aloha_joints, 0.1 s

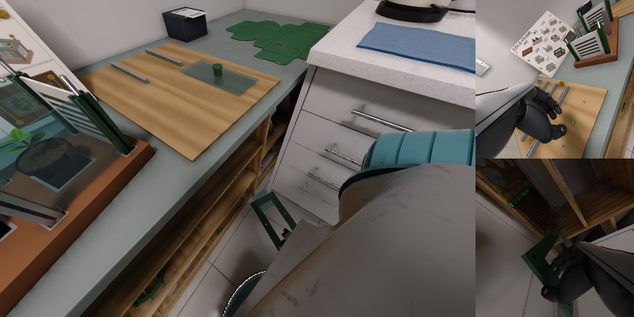R joints -11 18 -30 62 87 44 -51, 174 -314 213, 1 -24 -97, 96 -26 8, 32, tips 15 24 124, 23 71 126, 6 70 126. L joints 106 116 -35 115 121 -90 -5, 380 458 942, 0 1 -100, -96 29 0, 20, tips 15 -30 124, 24 -65 125, 7 -65 125. Torso joints 21. Base. Head -47 54. Camera 269 -53 1053, 40 -43 -81, -73 -68 0
[1.856, 2.020, -0.614, 2.011, 2.114, -1.579, -0.082, 0.21, 0.015, -0.030, 0.124, 0.024, -0.065, 0.125, 0.007, -0.065, 0.125, -0.188, 0.308, -0.528, 1.076, 1.517, 0.760, -0.890, 0.33, 0.015, 0.024, 0.124, 0.023, 0.071, 0.126, 0.006, 0.070, 0.126, 0.021, 0.000, 0.000, 0.000, -0.816, 0.943]

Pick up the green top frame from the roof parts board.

[1.856, 2.021, -0.615, 2.010, 2.114, -1.579, -0.082, 0.21, 0.015, -0.029, 0.124, 0.024, -0.065, 0.125, 0.007, -0.065, 0.125, -0.306, 0.342, -0.481, 1.277, 1.547, 0.784, -0.999, 0.17, 0.017, 0.049, 0.117, 0.022, 0.057, 0.122, 0.005, 0.057, 0.121, 0.021, 0.000, 0.000, 0.000, -0.816, 0.942]
